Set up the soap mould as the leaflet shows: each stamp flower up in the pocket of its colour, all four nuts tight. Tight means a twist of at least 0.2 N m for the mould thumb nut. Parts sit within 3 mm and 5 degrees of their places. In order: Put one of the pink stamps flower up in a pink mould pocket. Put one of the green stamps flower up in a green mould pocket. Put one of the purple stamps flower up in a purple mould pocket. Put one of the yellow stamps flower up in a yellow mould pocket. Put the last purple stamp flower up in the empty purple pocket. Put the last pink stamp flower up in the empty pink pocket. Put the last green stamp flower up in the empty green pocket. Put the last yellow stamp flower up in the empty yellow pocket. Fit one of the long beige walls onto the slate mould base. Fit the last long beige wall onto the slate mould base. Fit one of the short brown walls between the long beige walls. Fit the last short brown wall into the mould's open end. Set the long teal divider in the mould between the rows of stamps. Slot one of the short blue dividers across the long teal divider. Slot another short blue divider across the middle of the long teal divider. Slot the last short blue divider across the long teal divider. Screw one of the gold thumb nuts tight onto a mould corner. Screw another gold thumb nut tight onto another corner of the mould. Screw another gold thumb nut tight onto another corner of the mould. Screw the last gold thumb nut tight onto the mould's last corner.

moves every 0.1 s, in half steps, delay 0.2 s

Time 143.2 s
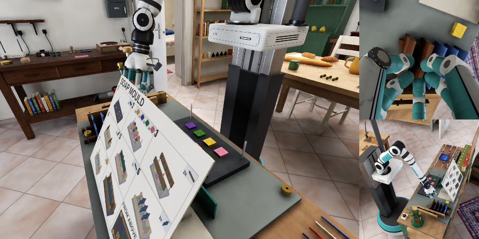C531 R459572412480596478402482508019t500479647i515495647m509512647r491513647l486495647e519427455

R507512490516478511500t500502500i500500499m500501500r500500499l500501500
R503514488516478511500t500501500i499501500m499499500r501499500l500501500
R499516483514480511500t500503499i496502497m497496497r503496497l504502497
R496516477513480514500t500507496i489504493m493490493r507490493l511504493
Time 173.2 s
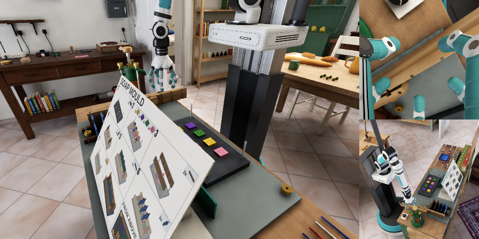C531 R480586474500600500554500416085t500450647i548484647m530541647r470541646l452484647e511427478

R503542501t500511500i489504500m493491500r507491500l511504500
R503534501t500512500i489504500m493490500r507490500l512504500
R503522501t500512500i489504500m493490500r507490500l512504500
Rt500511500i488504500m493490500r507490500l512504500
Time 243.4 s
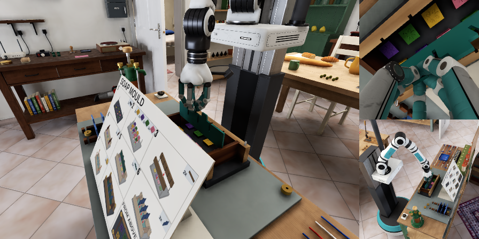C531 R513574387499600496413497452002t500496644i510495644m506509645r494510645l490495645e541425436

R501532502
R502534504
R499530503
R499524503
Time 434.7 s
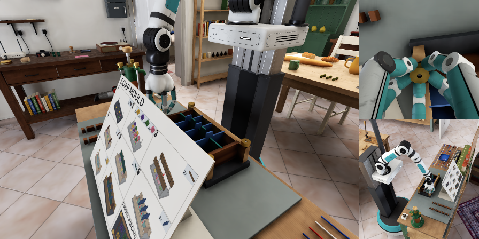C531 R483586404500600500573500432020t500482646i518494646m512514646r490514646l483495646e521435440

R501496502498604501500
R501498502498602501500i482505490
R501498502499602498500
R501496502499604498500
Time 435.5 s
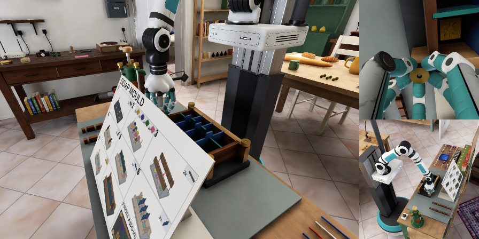C531 R483586404500600500425500433020t500482646i518494646m511514646r489514646l482495646e521435440

R500498500500604500500m489488491l519503489
R500498500500602500500
R501496502498602501500
R500496500498604501500
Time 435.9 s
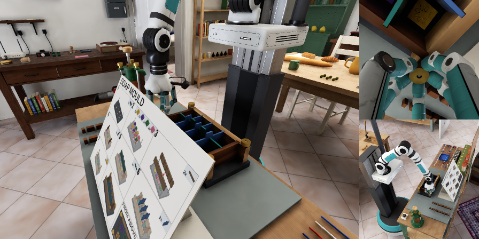C531 R483586404500600500400500495020t500482646i518494646m511514646r489514646l483495646e521435440

R500498500500604500500
R500498500500602500500i482504491r511487491
R500496500500602500500
R501496502498604501500
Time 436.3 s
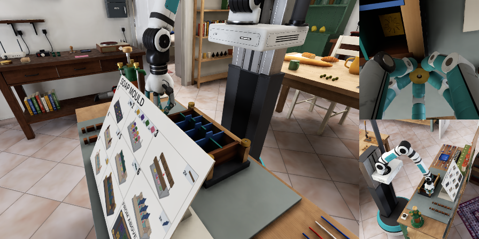C531 R483586404500600500433500574020t500482646i518494646m511515646r489514646l483494646e521435440

R501498502498604501500
R501498502500602500500i482503490l520504488
R501498502500602500500
R501498502500602500500
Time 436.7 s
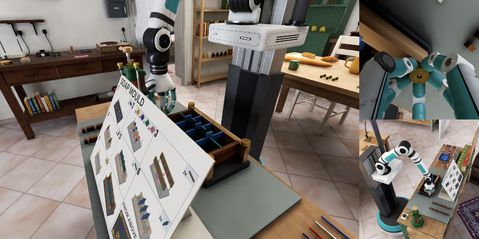C531 R483586404500600500504500600020t500482646i518494647m512514646r489514646l483495646e521435440

R501498502500584500500
R501498502500544500500
hold
hold
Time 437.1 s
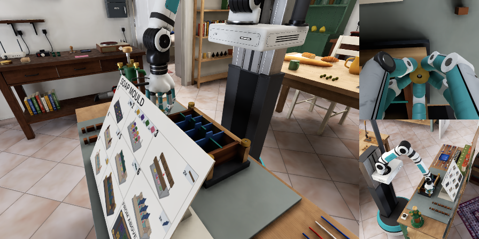C531 R483586404500600500551500586020t500482646i518494647m512514646r490514646l483495646e521435440

R501496502500498500500t500509495i485503492m490491493r508489493l516503491
R501494502500494500500t500504498i494501497m496496497r503496497l506501497
R501494502500482500500t500499500i500499500m501500500r500501500l499500500
R499494503500468500500
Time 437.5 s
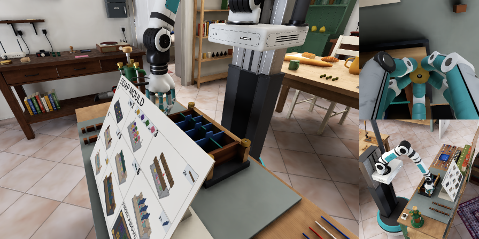C531 R483586404500600500549500587021t500482646i518494647m512515646r489514646l482494646e521435440

R501494502500438500500t500499500i500499500m501500500r500501500
R501494502500410500500i500500499m500501500l500500499
R501498502500398500500t500497499i503499499m501502499r500502499l498499499
R499498503500396500500t500495499i504499499m503503499r499503499l496498500
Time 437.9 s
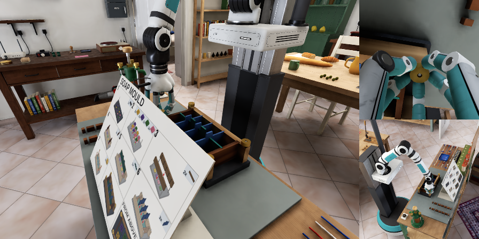C531 R483585404500600500496500600026t500480646i519493647m513517647r487517647l481494646e521435440

R499498503500396500500t500496500i504499500m503503499r498503499l496499500
R502498504500396500500t500498500m502502500
R502500504500396500500m500500501r499501500
R501498502499396498500t500500501m499500501
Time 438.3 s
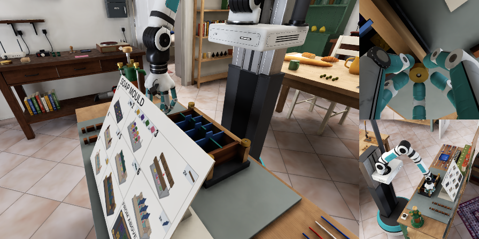C531 R483585404500600500426499568033t500476646i523492646m516520646r486519646l477493646e521435440

R501498502499396498500t500499501l499499501
R502498504500396500500i501500500
R502498504500396500500m500501500
R501498502500396500500r499501501
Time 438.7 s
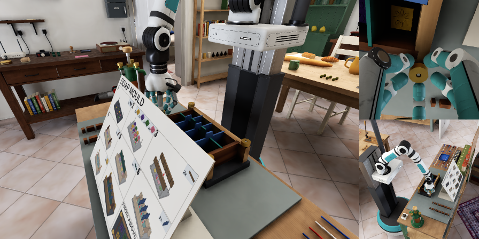C531 R483585404500600500400500505033t500476647i523492646m515520647r486519646l476492647e521435440

R499498503500396500500
R499498503500396500500
R501498502500396500500
R501498502500396500500
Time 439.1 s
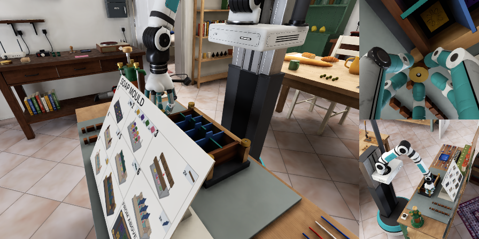C531 R483585404500600500433500426034t500475647i524492646m515520647r485520647l476492647e521435440

R501498502500396500500
R501498502500396500500
R502498504500396500500
R502498504500396500500
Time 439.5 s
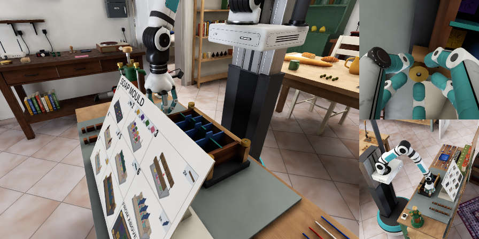C531 R483585404500600500496500400034t500475647i524492646m515520647r485520647l476492647e521435440

R501498502500396500500
R501498502500396500500
R501498502500396500500
R499498503500396500500
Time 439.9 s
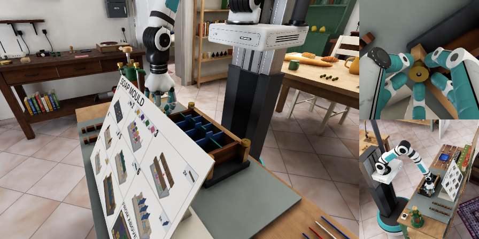C531 R483585404500600500568500427034t500475647i524492646m515520647r485520647l476492647e521435440

R499498503500396500500
R502498504500396500500
R502498504498422501500
R501498502498466501500
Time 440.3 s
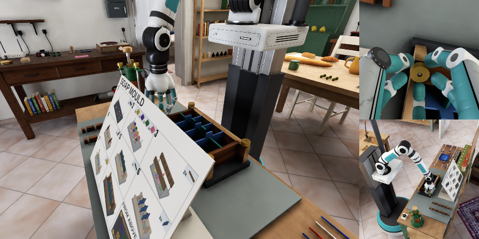C531 R483585404500600500600500505034t500475647i524492646m515520647r485520647l476492647e521435440

R501498502500492500500
hold
Rr501499500l501501500
R502500504500502500500t500504500i497501500m498497500r503497500l504502500
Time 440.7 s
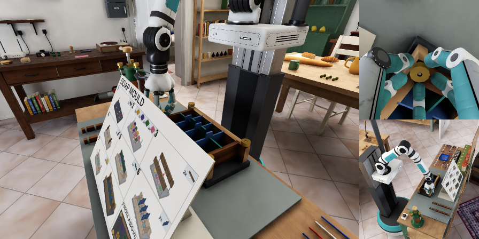C531 R483585404500600500599500513034t500475647i524492646m515520647r485520647l476492647e521435440

R502500504500504500500t500505500i493502500m497496500r503496500l506502500
R501500502500510500500t500505500i496502500r503495500
R501500502500518500500t500505500i495502500m497496500r503495500l506502500
R501500502499544498500t500501500m497496500r503496500
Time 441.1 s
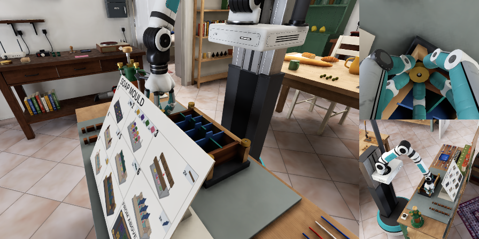C531 R483585404500600500600500509026t500479647i520493647m513517647r488517647l481494647e521435440

R502500504497578499500t500501499i499500499m499499499r501499499l502501499
R502500504500598500500t500506497i492503496m495494496r505493496l508502496
R502500504500604500500t500512494i486505492m492489492r508488491l514504491
R502500504500606500500t500515493i482507490m489485490r511484489l519505489
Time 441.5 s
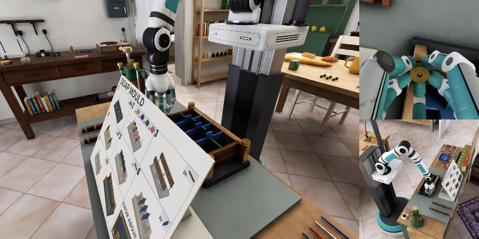C531 R483586404500600500591500459023t500480647i519493647m512516647r489515647l482495647e521435440

R502498504500606500500l518505489
R502498504500606500500t500513493m491486491
R503498501500606500500i484506490r509485490
R503498501500604500500
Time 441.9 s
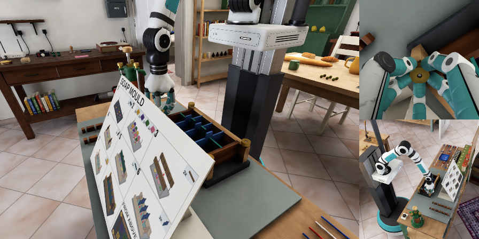C531 R483586404500600500524500403021t500481647i518494646m510515646r490515646l484495646e521435440

R503498501500604500500
R503498501497606499500
R503498501497606499500
R503496501500606500500
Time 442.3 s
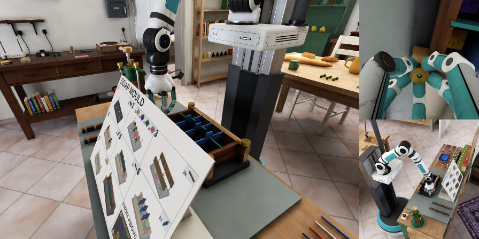C531 R483586404500600500456500410021t500481647i517494646m510515646r489514646l484494646e521435440

R503496501500606500500
R503498501500604500500i484505491m493485491r510484490
R500496500500604500500
R500496500498606501500
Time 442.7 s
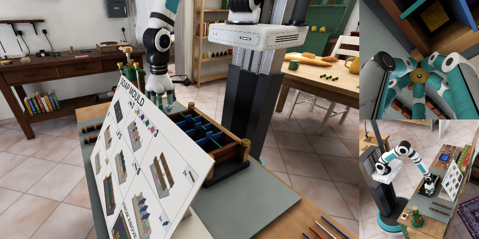C531 R483586404500600501403500478021t500482646i517494646m510516646r489515646l484495646e521435440

R500498500498606501500
R500498500498606501500
R500496500498606501500
R500496500500606500500i485508491r507482489l518503490
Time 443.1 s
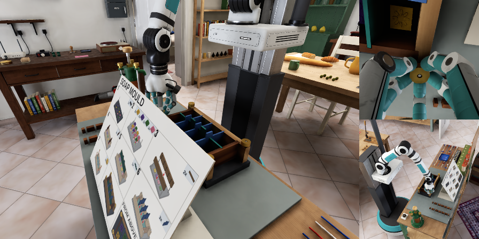C531 R483586404500600500411500546021t500482646i517493646m512514646r491516646l483496646e521435440

R500496500500606500500i486511491m489488491r505481489l518500490
R500496500498606501500i486513490m487490491r504480489l518497490
R500496500498606501500i487516490m484491491l518494490
R498496501500606500500m483492491r504481490l518492491
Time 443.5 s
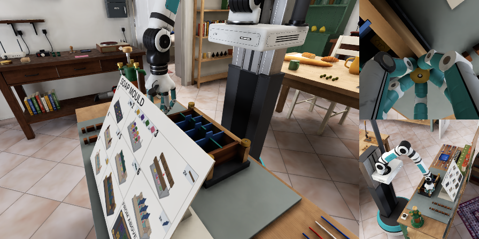C531 R483586404500600500480500598020t500483646i515489646m516511645r492515646l484501645e521435440

R498496501500586500500i488519490m482493491r503481490l519490491
R499496503498546501500i489521490m480494491l519488491
Rm479495491r502480490l519487491
R499496503500504500500m478496491
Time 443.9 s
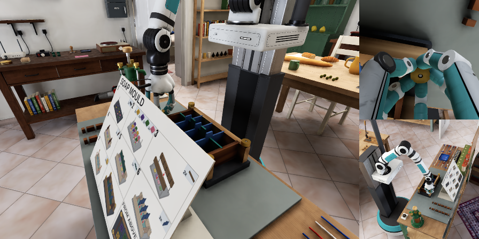C531 R483586404500600500528500596020t500483646i515488645m517510645r492515646l484501645e521435440

hold
Rm477497491r502479490l520487491
Rt500507496i492508495m490495495r503489494l512493495
Rt500501500i499501500m499500500r500499500l501499500
Rt500499500i501500500m501500500r500501500l499500500
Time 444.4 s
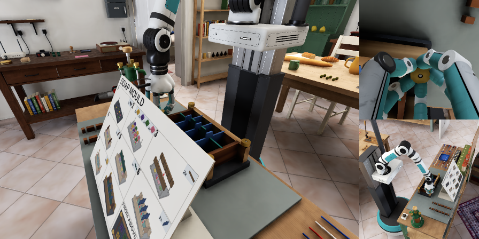C531 R483586404500600500528500596021t500482646i514487645m517510645r492516646l483501645e521435440

Rm500501500
Rt500499500i502501500m500502500r499500500l500498500
Ri502501500l500498500
Rt500496499i505500500m502504500r497503499l497497499
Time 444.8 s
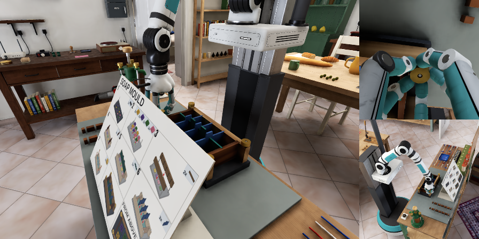C531 R483586404500600500529500596025t500480647i516486646m518511646r492518647l481502646e521435440

Rt500496499r496503499l496496499
Ri503499500m501502500
Rt500499500i501500500m500501500r498501500
Rt500499501i502503501m498503501r498500501l498497501
Ri502505501m497504501r498500501l499496502
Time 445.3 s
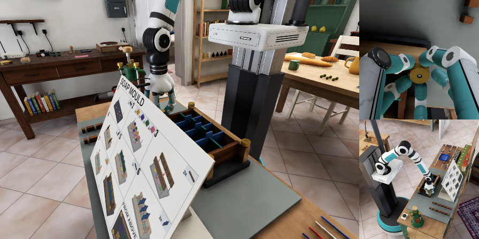C531 R483586404500600500529500596032t500476646i520486646m519514646r488520646l477498645e521435440

Ri503505501m496505501l499496502
Rr499500500l500497501
Rr499500500l500498500
Ri501501500
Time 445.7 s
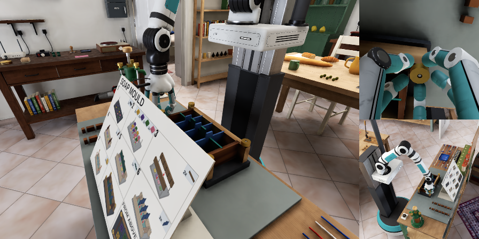C531 R483586404500600500529500596033t500475647i523491647m516518646r486520646l476494647e521435440

hold
R501490502t500497500i503500500m501503500r498502500l497498500
R501472502t500493500i506498500m504506500r496505500l494497500
R500448504t500490500i509497500m505508500r494508500l491497500
R501428506500498500500t500489500i511496500m507509500r493509500l489497500
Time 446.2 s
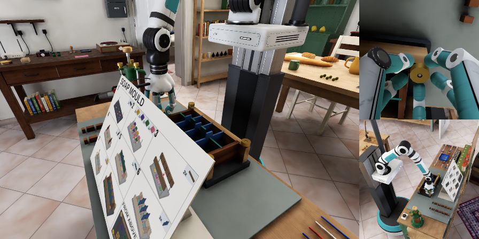C531 R483583404500600500529500596038t500473647i525492647m516522647r484522646l474492647e522434441

R501410513500494500500t500489500i512496500m507510500r493510500l489496500
R504396523500486500500t500491500i510497500m506508500r494508500l491497500
R503400536500476500500l494498500
R505422555502466499500m502503500
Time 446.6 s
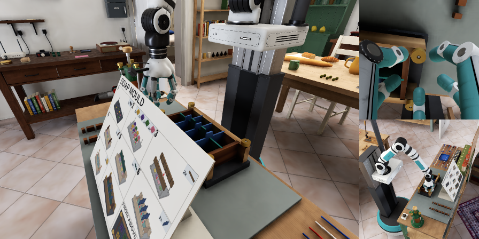C531 R483568406500600500526500597061t500461647i536488647m522531647r478531646l464488647e530422450

R506450567502458499500
R506476572500454500500
R505494566500460500500
R503504547502470499500
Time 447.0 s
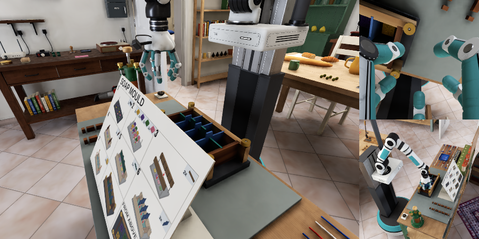C531 R484553420500600499494501600070t500457647i541487647m525535647r475535646l459487647e538413461

R502506528502482499500
R501504513
R502500505500498500500
hold
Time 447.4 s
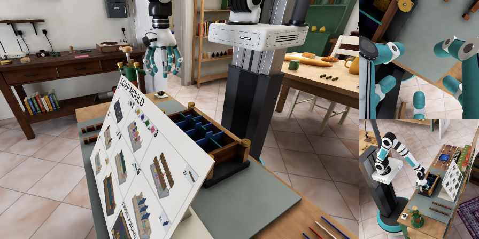C531 R485554426500600500479500598070t500457647i541487647m525535647r475535646l459487647e538412463

hold
hold
hold
hold
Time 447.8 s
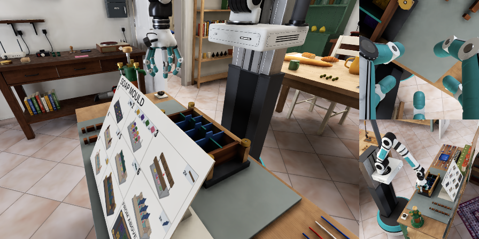C531 R485554426500600500478500598070t500457647i541487647m525535647r475535646l459487647e538412463

hold
hold
hold
hold
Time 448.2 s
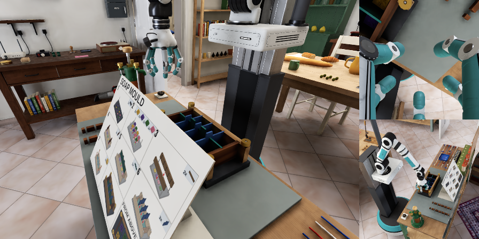C531 R485554426500600500479500598070t500457647i541487647m525535647r475535646l459487647e538412463

hold
hold
hold
hold
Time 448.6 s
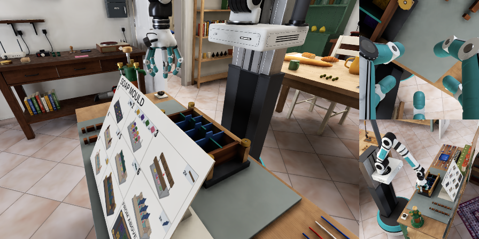C531 R485554426500600500479500598070t500457647i541487647m525535647r475535646l459487647e538412463

done
